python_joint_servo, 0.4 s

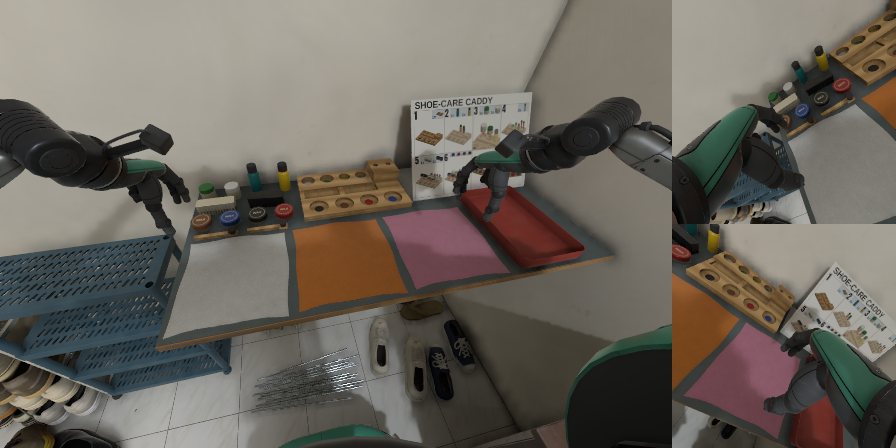R joints -17 76 28 120 70 -69 25, 436 -384 192, -1 4 -100, 100 1 -1, 76, tips 15 1 125, 24 93 126, 7 93 125, -10 40 66, -21 39 60. L joints 63 59 -53 116 56 -79 51, 506 201 202, -1 -8 -100, -100 0 1, 76, tips 15 -1 125, 24 -92 125, 6 -93 125, -10 -41 66, -21 -39 60. Torso joints 344. Base. Head -12 42. Camera 98 -18 515, 70 -16 -70, -21 -98 1
right.servo_j([-0.299, 1.331, 0.486, 2.091, 1.220, -1.200, 0.434])
right.gripper.move(0.076)
right.move_thumb(0.015, 0.001, 0.125)
right.move_index(0.024, 0.093, 0.126)
right.move_middle(0.007, 0.093, 0.125)
right.move_ring(-0.010, 0.040, 0.066)
right.move_little(-0.021, 0.039, 0.060)
left.servo_j([1.101, 1.025, -0.930, 2.016, 0.976, -1.382, 0.887])
left.gripper.move(0.076)
left.move_thumb(0.015, -0.001, 0.125)
left.move_index(0.024, -0.092, 0.125)
left.move_middle(0.006, -0.093, 0.125)
left.move_ring(-0.010, -0.041, 0.066)
left.move_little(-0.021, -0.039, 0.060)
torso.move(0.344)
base.move(0.000, 0.000, 0.000)
head.move(-0.212, 0.732)

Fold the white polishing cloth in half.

right.servo_j([-0.278, 1.435, 0.343, 2.046, 1.223, -1.053, 0.495])
right.gripper.move(0.077)
left.servo_j([1.023, 1.127, -0.917, 2.039, 0.991, -1.280, 0.855])
left.move_thumb(0.015, -0.001, 0.124)
left.move_index(0.024, -0.092, 0.126)
left.move_ring(-0.010, -0.040, 0.066)
left.move_little(-0.021, -0.038, 0.060)
head.move(-0.213, 0.732)
